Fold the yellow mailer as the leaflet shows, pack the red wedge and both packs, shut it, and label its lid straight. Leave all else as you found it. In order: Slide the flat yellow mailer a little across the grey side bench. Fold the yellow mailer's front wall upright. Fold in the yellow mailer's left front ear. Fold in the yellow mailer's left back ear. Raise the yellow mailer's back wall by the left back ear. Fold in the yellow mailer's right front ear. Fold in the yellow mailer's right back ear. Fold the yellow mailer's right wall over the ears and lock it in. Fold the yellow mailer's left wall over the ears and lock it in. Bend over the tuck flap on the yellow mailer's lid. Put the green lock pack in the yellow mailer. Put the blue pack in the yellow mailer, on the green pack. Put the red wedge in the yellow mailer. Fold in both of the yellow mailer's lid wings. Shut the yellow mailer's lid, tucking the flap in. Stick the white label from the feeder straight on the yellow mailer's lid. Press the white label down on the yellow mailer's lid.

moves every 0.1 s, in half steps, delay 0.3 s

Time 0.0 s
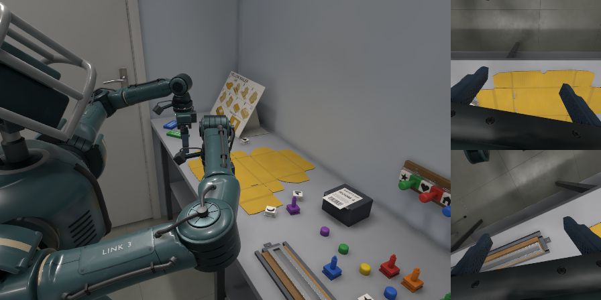C526 R494621417499600500481500598110e494576342 L464619505500600500482500598110e393583516

hold
R500496500 L500496500
R500486500e500486500 L500486500e500486500
R500474500e500472500 L500474500e500472500
R500462500e500460500 L500460500e500460500
R500452500e500456500 L500452500e502456500
R500444500e498450500 L500444500e502450500
R500452500e500456500 L500454500e500456500
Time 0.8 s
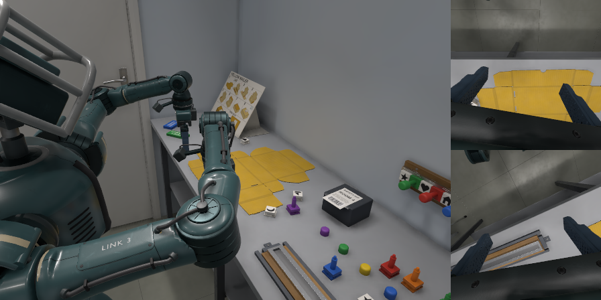C526 R494618417499600500481500598110e494574342 L464616505500600500482500598110e393581516

R500456500e500458500 L500456500e500458500
R500458500e500458500 L500458500e500458500
R500460500e500460500 L500458500e500460500
R500464500e500462500 L500464500e500462500
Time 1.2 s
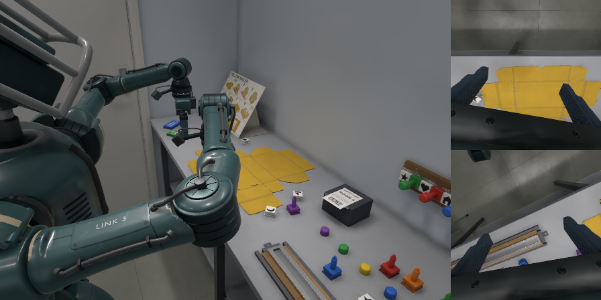C526 R494608417499600500481500598110e494564342 L464605505501600500482500598110e393571516

R500462500e500462500 L500464500e500462500
R500462500e500462500 L500462500e500462500
R500462500e500462500 L500462500e500462500
R500464500e500462500 L500464500e500462500
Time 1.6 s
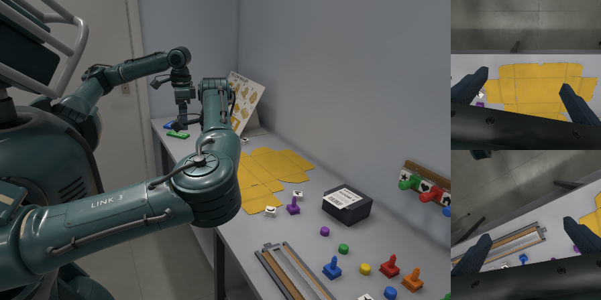C526 R494599417499600500481500598110e494555343 L464597505500600500482500598110e393563516

R500464500e500462500 L500462500e500462500
R500462500e500462500 L500462500e500462500
R500462500e500462500 L500464500e500462500
R500468500e502464500 L500470500e498464500
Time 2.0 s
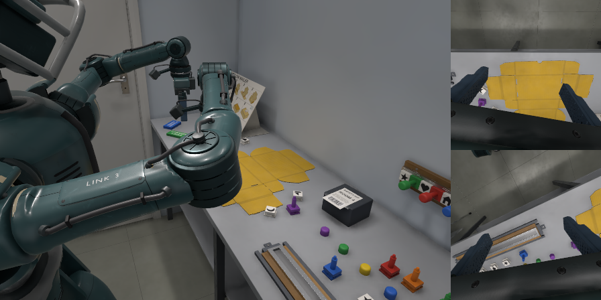C526 R494591417499600500481500598110e494547343 L464589505500600500482500598110e393555516

R500482500e502474500 L500480500e498472500
R500494500
hold
hold
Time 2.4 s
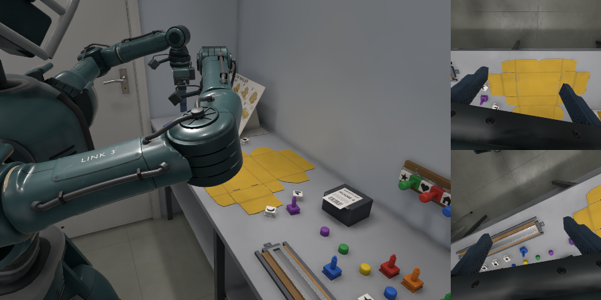C526 R494584417499600500481500598110e494539343 L464581505500600500482500598110e393547516

hold
hold
R505524503512480502460 L500498500500500500460
R509552509527458502460 L500500500500500500460
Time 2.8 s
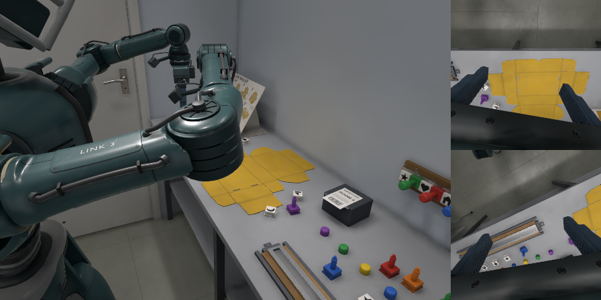C526 R494583417499600500481500598110e494538342 L464581505500600500482500598110e393545516

R512576511537442505460 L500500500500500500460
R510586515547432504460 L500500500500500500460
R507584519557434502460 L500500500500500500460
R501572522566444499460e491606417 L500500500500500500460
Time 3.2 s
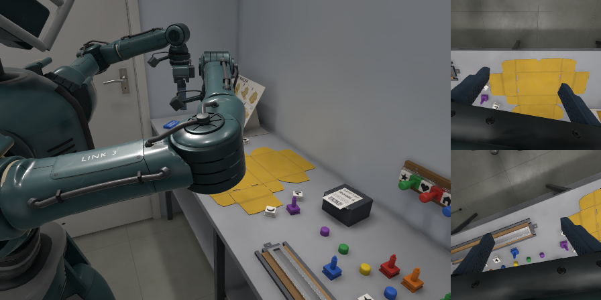C526 R494588418498600508467491594098e496543338 L464580505501600500482500598101e393545516

R493552523576460496467 L500498498500500500460
R486534518584474495500 L500498500500500500460
R487528494583478485500 L500498500500500500460
R489528465577480473500 L500500500500500500460
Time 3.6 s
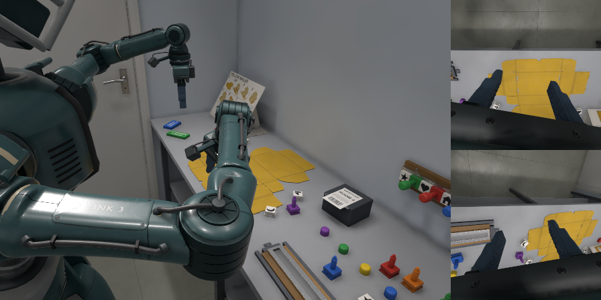C526 R496605422484589543432459560062e496564324 L464581505501600500482500598065e392545516

R495532436563482461500 L500500500500500500462
R501538417548482455500
R506552410531486449500
R512570410519494445500
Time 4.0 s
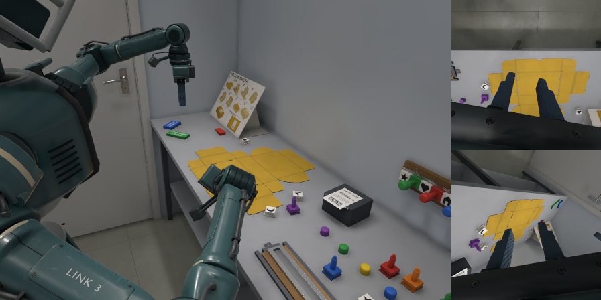C526 R493612421480554582419443517038e485588303 L464580505501600500482500598029e393545516

R520584412504504443500
R528594422492512445500e442500447
R531592429483516448500
R528576438477518449500
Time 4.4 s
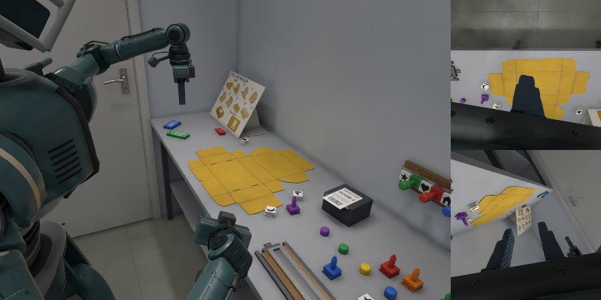C526 R494622403488536592404473498038e467599285 L464580505501600500482500598000e393545516

R526560442475516449500
R521540449473512449500e463502477
R518522453471508451500e440528488
R516510455471508451500e423544496
